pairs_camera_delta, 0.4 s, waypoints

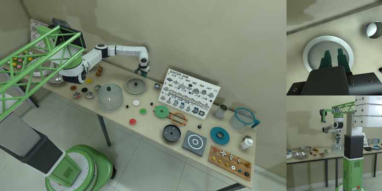R 5 -183 1471, 1 53 84, 84 45 -30, 20. Base. Camera 1977, 4 -61 -79

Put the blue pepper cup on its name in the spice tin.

position x=+112 y=+31 z=-18 rotation rx=+1.1 ry=+1.0 rz=-0.7 | base forward=+0 left=+0 turn_left=+0.0
